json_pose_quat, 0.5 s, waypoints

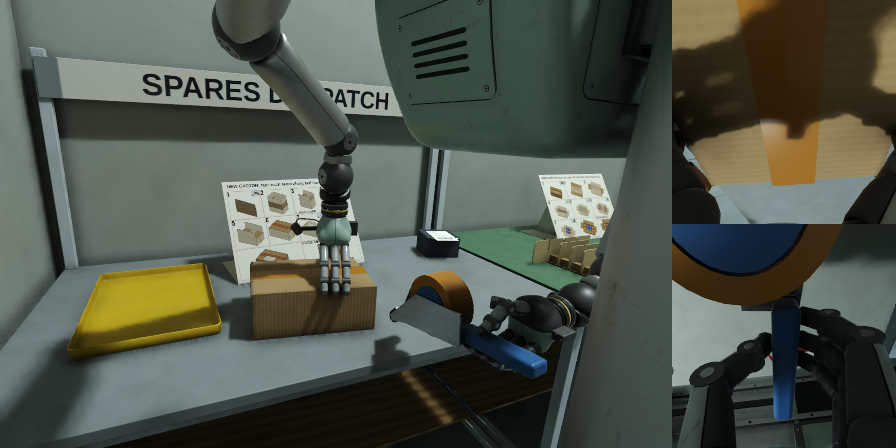R 147 -108 939, 5 100 -7, 0 -7 -100, 16, tips 0 -17 144, 23 19 147, 0 17 146, -23 15 146. L 514 -33 916, 2 0 -100, 92 -40 2, 126, tips 0 102 125, 23 -100 130, 0 -99 131, -23 -97 132. Base. Camera -180 344 1247, 85 -47 -25, -47 -88 3
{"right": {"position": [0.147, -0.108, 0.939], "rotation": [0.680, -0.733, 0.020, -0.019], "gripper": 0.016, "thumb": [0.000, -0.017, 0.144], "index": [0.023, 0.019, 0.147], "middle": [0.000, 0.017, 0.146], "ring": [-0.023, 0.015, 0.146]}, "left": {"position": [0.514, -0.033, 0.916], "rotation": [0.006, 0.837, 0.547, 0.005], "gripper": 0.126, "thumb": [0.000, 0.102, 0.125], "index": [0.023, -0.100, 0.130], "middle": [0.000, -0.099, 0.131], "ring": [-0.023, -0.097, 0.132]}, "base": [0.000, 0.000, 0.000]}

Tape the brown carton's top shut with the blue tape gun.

{"right": {"position": [0.147, -0.108, 0.940], "rotation": [0.680, -0.733, 0.016, -0.023], "gripper": 0.001, "thumb": [0.000, 0.010, 0.131], "index": [0.023, -0.003, 0.138], "middle": [0.000, 0.000, 0.139], "ring": [-0.023, 0.003, 0.142]}, "left": {"position": [0.489, -0.002, 0.914], "rotation": [0.001, 0.987, 0.160, 0.001], "thumb": [0.000, 0.097, 0.129], "index": [0.023, -0.095, 0.134], "ring": [-0.023, -0.099, 0.130]}}
